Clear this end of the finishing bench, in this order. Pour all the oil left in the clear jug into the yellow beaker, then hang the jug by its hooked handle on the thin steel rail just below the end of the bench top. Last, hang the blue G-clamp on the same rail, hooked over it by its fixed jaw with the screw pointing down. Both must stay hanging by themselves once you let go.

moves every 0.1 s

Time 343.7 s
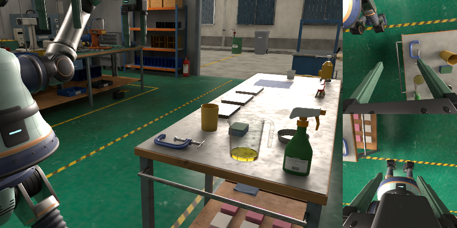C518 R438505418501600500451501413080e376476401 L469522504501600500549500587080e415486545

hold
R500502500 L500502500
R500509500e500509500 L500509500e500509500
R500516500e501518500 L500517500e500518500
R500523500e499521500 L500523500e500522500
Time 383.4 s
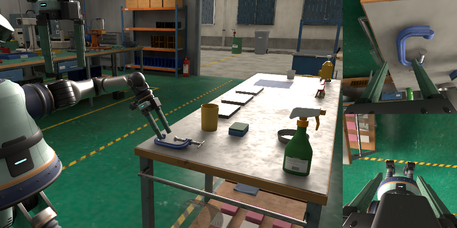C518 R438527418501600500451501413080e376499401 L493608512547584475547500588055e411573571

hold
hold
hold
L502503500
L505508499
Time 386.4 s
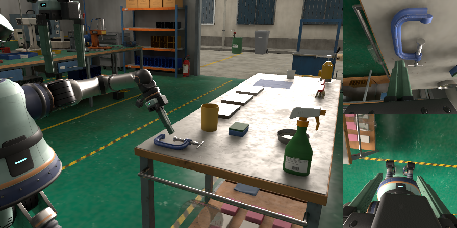C518 R438527418501600500451501413080e376498401 L500605510547585475547500588000e419571570

L500500500500500500540
L500500500500500500540
L500500500500500500540
L500500500500500500540
L500500500500500500534
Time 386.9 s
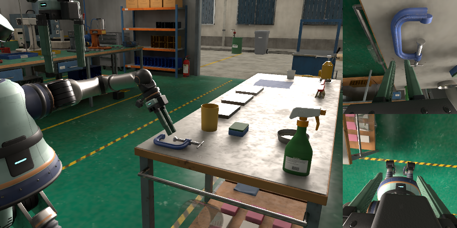C518 R438527418501600500451501413080e376498401 L500605510547585475547500588025e419571570

hold
hold
hold
hold
hold
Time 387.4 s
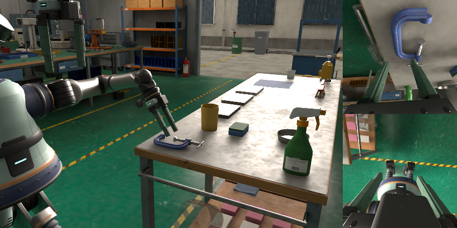C518 R438527418501600500451501413080e376498401 L500605510547585475547500588050e419571570

L499502500
L497507501
L495515502
L493523502500501500500
L495526500500501500492
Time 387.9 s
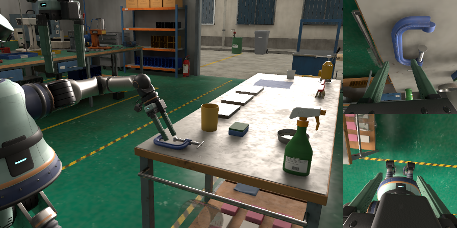C518 R438527418501600500451501413080e376498401 L498610511547585475547500588050e415571571

L501524498
L505519496
L506512496
L504506498
L502504499
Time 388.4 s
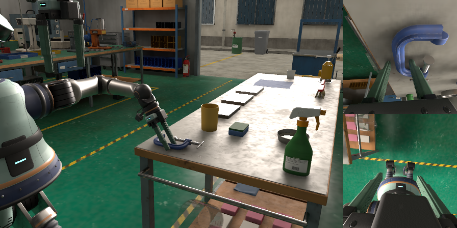C518 R438527418501600500451501413080e376498401 L499619509547585475547500588042e417570571

L502504499500501500460
hold
hold
hold
hold
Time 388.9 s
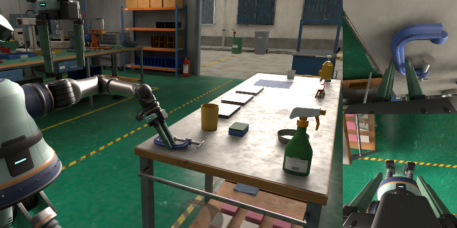C518 R438527418501600500451501413080e376498401 L500619510547585475548499588022e417570571

hold
hold
hold
L500502496499500501500
L500498496498500501500
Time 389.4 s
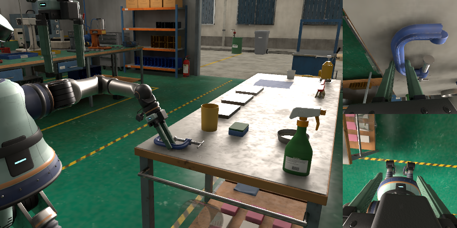C518 R438527418501600500451501413080e376498401 L500619510547585476547499588022e417570571

L500489496e502504499
L500478498
L501472500
L500472501
L500479501
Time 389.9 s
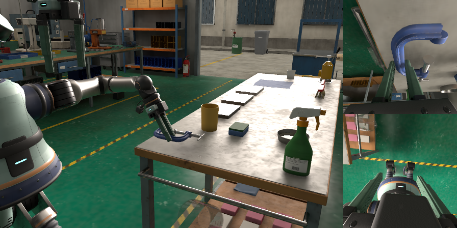C518 R438527418501600500451501413080e376499401 L500609509546585474547502588022e418571570

L500486500
hold
hold
hold
L497498494498503501500
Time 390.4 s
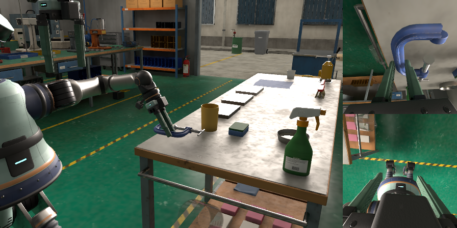C518 R438527418501600500451501413080e376499401 L500606509546585474547502588022e419571570

L492498486495505504500
L485497473491509507500
L479496461487512510500
L475496455486514513500
L472497452487516516500
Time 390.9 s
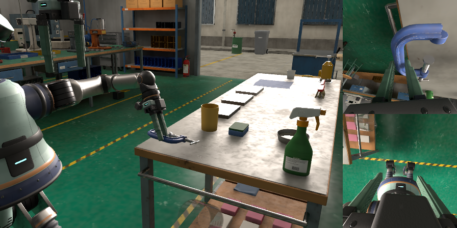C518 R438527418501600500451501413080e376499401 L491605492525583451560526575022e423569569

L471501453491517519500
L471506456495516520500
L472514461501516521500
L475521468506515521500
L477527474511513520500e544487463
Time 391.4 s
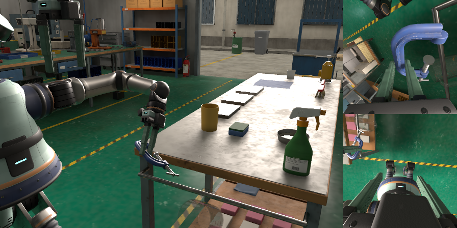C518 R438527418501600500451501413080e376499401 L476612469476581446563555555022e445563557

L479531481515512518500e542488458
L482532486518512514500e539493454
L483532489521511512500e535497450
L484530492524509509500e530497448
L486528496525508506500e525500446
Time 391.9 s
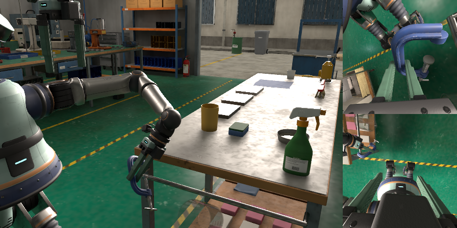C518 R438527418501600500451501413080e376499401 L466629461446582484560551562022e465559531

L487527500525508504500e520504447
L489525503526508503500e514505449
L491524508526508501500e510507450
L494524512526508499500e506511453
L498524519525508498500e502514460
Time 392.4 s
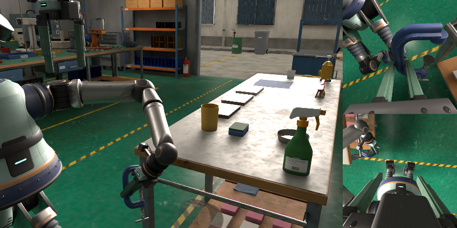C518 R438527418501600500451501413080e376499401 L460644464443575532568522570022e473563503

L501523523523507498500e500517465
L502518520517505499500e498513477
Re499498500 L502510513510504499500
L501504506505502499500
hold
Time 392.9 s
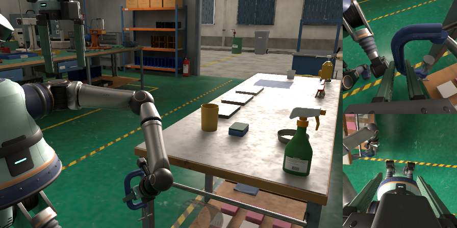C518 R438527418501600500451501413080e376498401 L460653472448565556574502567022e472570492

hold
hold
hold
hold
L504499502
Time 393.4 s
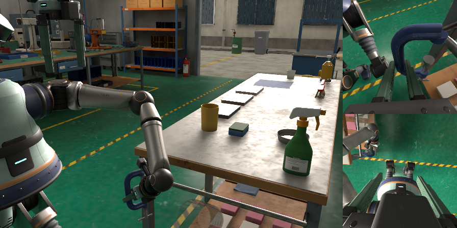C518 R438527418501600500451501413080e376498401 L461653472448565556574502567022e472570492

L508499505
L514500510
L518500514
L521500515
L520501514
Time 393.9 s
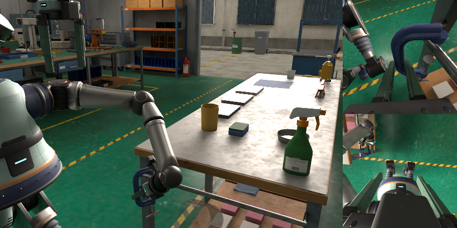C518 R438527418501600500451501413080e376498401 L469653478448565556574502567022e473571495

L516503511e499501501
L513505508e499503498
L509506504e499504496
L505507502e499505495
L503506500
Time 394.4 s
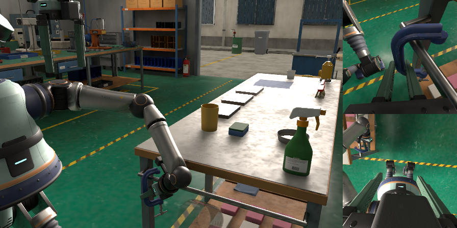C518 R438527418501600501451501413080e376499401 L475656482448564556574502567022e472573494

L502503499
L501501499
hold
hold
L500502500499500500515
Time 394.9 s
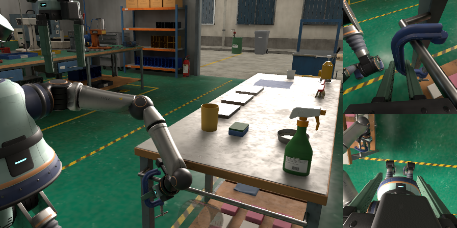C518 R438527418501600500451501413080e376498401 L475657482448564556574501567022e472574493

hold
L499501500
hold
L501498499
L504496497499500500500
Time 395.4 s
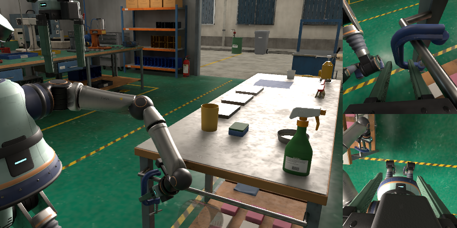C518 R438527418501600501451501413080e376498401 L475657482448565556574501567037e472574493

L506491491
L509485486498500499500
L508477480495500496500
L505468474492500493500
L502464471490500491540e502466508
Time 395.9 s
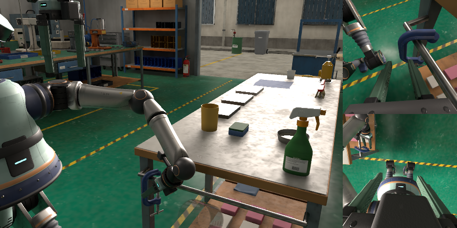C518 R438527418501600500451501413080e376498401 L479647473452572550574502567037e473567493

L501464471489500491540e500465509
L501470477491500492539
L500479484494500495500
L500489491497500497500
L500496496
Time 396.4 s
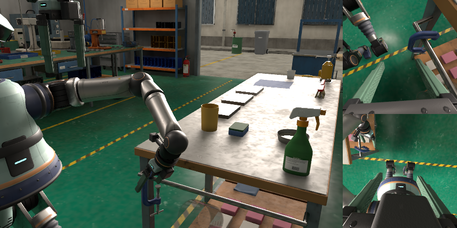C518 R438527418501600501451501413080e376498401 L479633462462584540575502567078e472554497

hold
hold
hold
hold
hold
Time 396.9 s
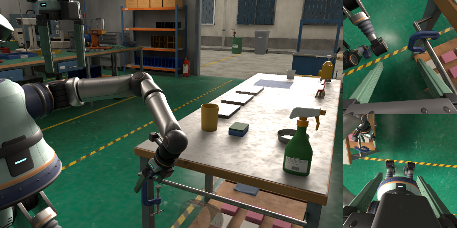C518 R438527418501600500451501413080e376498401 L479633462462584540575502567080e472554497

hold
hold
hold
hold
hold
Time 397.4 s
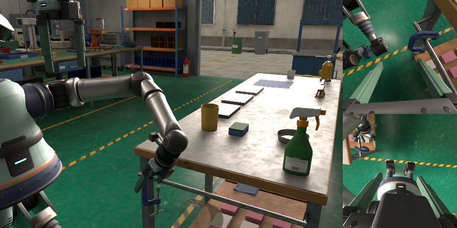C518 R438527418501600500451501413080e376498401 L479633462462584540575502567080e472554497

hold
hold
hold
hold
hold
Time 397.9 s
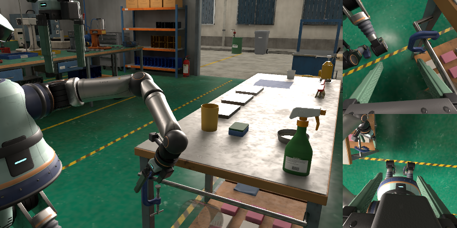C518 R438527418501600500451501413080e376498401 L479633462462584540575502567080e472554497

done
